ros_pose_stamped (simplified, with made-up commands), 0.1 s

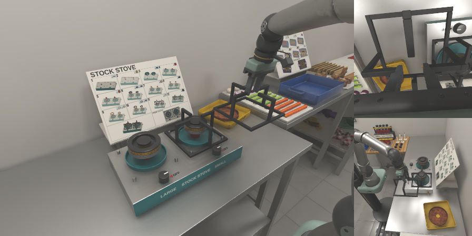R 480 -182 283, 16 0 -99, 1 100 0, 39. Camera 63 417 569, 73 -46 -51, -54 -84 -2
pose: {position: {x: 0.4796, y: -0.1817, z: 0.2827}, orientation: {x: 0.005, y: 0.997, z: 0.001, w: 0.082}}
gripper: {position: 0.0392}

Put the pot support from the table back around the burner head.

pose: {position: {x: 0.4938, y: -0.1290, z: 0.2869}, orientation: {x: 0.003, y: 0.996, z: 0.001, w: 0.085}}
gripper: {position: 0.0428}
